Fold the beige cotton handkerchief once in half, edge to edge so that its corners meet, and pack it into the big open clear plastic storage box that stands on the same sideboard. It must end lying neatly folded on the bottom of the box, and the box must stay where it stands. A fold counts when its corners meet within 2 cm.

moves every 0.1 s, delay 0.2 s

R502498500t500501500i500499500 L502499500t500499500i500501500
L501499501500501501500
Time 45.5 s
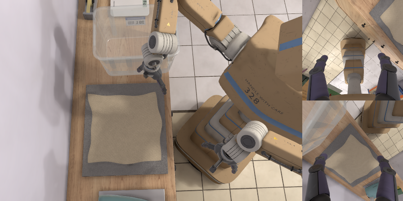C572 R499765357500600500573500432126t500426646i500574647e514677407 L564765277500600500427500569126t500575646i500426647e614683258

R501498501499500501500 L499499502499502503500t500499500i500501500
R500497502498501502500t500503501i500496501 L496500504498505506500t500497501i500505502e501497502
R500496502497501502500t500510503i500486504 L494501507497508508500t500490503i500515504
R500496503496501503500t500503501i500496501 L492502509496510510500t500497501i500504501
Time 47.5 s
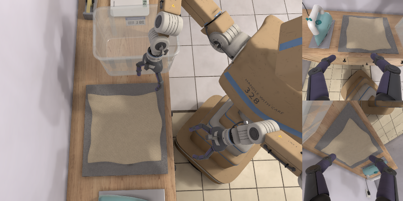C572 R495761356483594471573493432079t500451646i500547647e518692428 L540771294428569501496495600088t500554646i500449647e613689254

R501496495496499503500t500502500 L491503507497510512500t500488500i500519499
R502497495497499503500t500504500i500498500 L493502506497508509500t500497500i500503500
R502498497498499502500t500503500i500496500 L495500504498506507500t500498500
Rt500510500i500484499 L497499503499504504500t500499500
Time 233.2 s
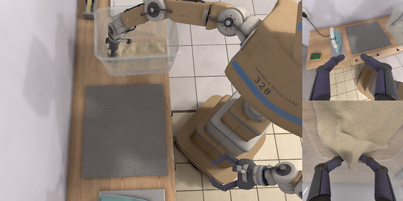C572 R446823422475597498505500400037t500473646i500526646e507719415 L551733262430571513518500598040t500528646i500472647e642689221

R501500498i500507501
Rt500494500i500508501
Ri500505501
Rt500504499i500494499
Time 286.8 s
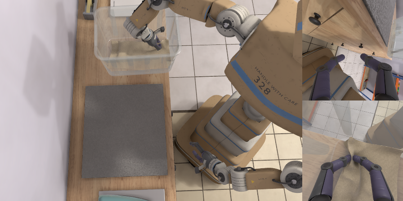C572 R510821436542589519528507404006t500487645i500510644e511713424 L550830296453567557470427561040t500528646i500472647e626744259

R501498502t500497500
R501498502i500501500
hold
R501497500
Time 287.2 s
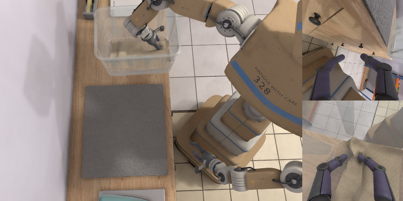C572 R509821437542589519528507404026t500478646i500521647e511713424 L550830296453567557470427561040t500528646i500472647e626744259

R501492500
R499485500t500497500i500503500
R497475498
R495466495499501501500t500495500i500505500
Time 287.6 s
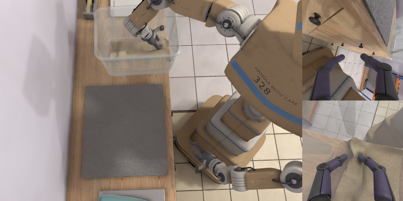C572 R509819437542589519528507404026t500479646i500521647e511711425 L550830296453567557470427561040t500528646i500472647e626744259

R492461491498503504500t500495500i500505500
R489461487498506506500t500495500i500505500 L502498500
R488464485497508507500t500494500i500506500
R488469484496509507500i500505500
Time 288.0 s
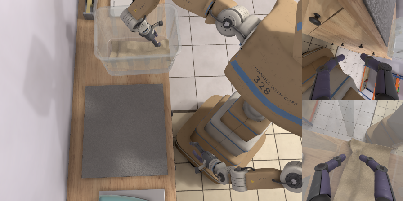C572 R505805434539591516525506403037t500473646i500526647e513699431 L550830296453567557470427561040t500528646i500472647e626744258

R491478487496508506500t500496500i500504500
R495487491498505505500t500498500
R498493496
R500497499499501501500
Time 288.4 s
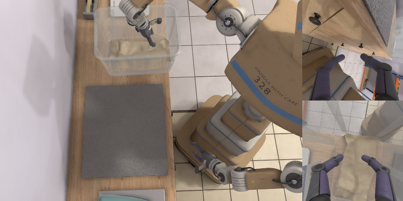C572 R500794427530595508513504401049t500467646i500532647e517691435 L550830296453567557470427561040t500528646i500472647e626744258

hold
hold
R502491499500500501500t500499500i500501500e503500504
R502481498499501503500t500497500i500503500 Le498497498
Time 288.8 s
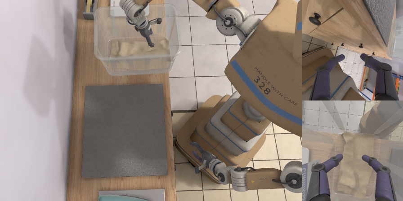C572 R499794427530595507512503401049t500466646i500532647e517691435 L550830296453567557470427561040t500528646i500472647e626744258

R503468497498502505500
R505458497498503506500t500496500i500505500e521471513
R507451496498503507500e524462510
R508449495497503507500t500496500i500505500e527460507
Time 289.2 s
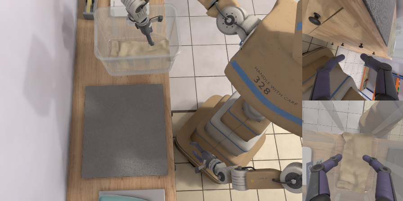C572 R499784426524597504510502400054t500464646i500535647e525683441 L550830296453567557470427561040t500528646i500472647e626744258

R510448494498503507500e531460505
R513448493498502508500t500496500i500504500e535461502
R515451493499502507500
R517457494499502506500t500497500i500503500
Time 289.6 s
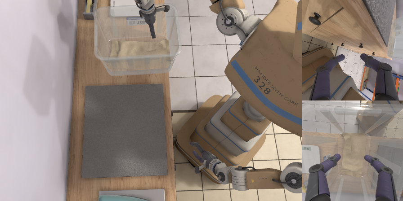C572 R503760423511599501505500400065t500459646i500540647e539665443 L550830296453567557470427561040t500528646i500472647e626744258

R514468495499501504500
R510478497499501503500
R505489498
R503496499500500500500
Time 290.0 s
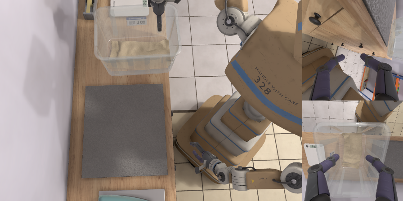C572 R508746421504600501504500400070t500457646i500543647e552657444 L550830296453567557470427561040t500528646i500472647e626744258

hold
hold
hold
hold
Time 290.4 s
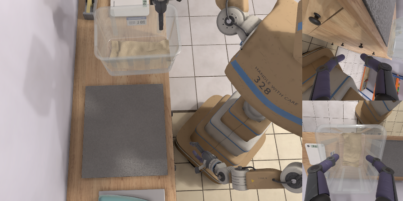C572 R509745421504600501503500400070t500456646i500543647e552657444 L550830296453567557470427561040t500528646i500472647e626744258

hold
hold
hold
hold
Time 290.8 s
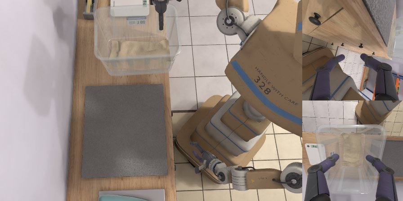C572 R509745421504600500503500400070t500456646i500543647e552657444 L550830296453567557470427561040t500528646i500472647e626744258

hold
hold
hold
hold
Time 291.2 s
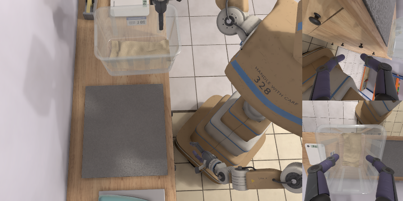C572 R509745421504600500503500400070t500456646i500543647e552657444 L550830296453567557470427561040t500528646i500472647e626744258

done
